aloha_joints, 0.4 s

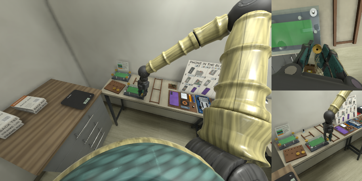R joints 133 40 25 123 -75 -48 -62, 609 -255 70, 0 0 -100, -86 -51 1, 30. Torso joints 664. Base. Head -19 46. Camera 127 -26 664, 66 -23 -72, -33 -95 0
[2.330, 0.691, 0.445, 2.144, -1.303, -0.829, -1.087, 0.27, 0.664, 0.000, 0.000, 0.000, -0.331, 0.802]

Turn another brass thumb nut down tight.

[2.331, 0.691, 0.439, 2.133, -1.292, -0.831, -1.070, 0.15, 0.664, 0.000, 0.000, 0.000, -0.329, 0.802]
